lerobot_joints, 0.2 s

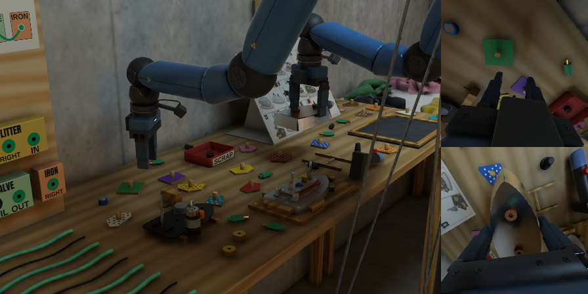R joints -19 15 92 0 -107 -82, 500 -75 142, 0 0 -100, -98 -18 0, 90. L joints 21 22 69 2 -87 26, 550 390 69, 8 -1 -100, 74 -67 6, 46. Torso joints 845. Base. Camera -649 843 536, 83 -46 -33, -49 -87 -2
{"right_j1.pos": -18.5, "right_j2.pos": 14.7, "right_j3.pos": 92.4, "right_j4.pos": 0.1, "right_j5.pos": -107.2, "right_j6.pos": -81.7, "right_grip.pos": 95, "left_j1.pos": 21.3, "left_j2.pos": 21.6, "left_j3.pos": 69.0, "left_j4.pos": 2.2, "left_j5.pos": -86.7, "left_j6.pos": 26.4, "left_grip.pos": 49, "t1.pos": 845.0, "forward.pos": 0.0, "left.pos": 0.0, "turn_left.pos": 0.0}

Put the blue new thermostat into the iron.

{"right_j1.pos": -18.5, "right_j2.pos": 14.7, "right_j3.pos": 92.6, "right_j4.pos": 0.1, "right_j5.pos": -107.3, "right_j6.pos": -81.7, "right_grip.pos": 85, "left_j1.pos": 26.9, "left_j2.pos": 23.3, "left_j3.pos": 66.5, "left_j4.pos": 1.6, "left_j5.pos": -87.3, "left_j6.pos": 32.3, "left_grip.pos": 49, "t1.pos": 845.1, "forward.pos": 0.0, "left.pos": 0.0, "turn_left.pos": 0.0}
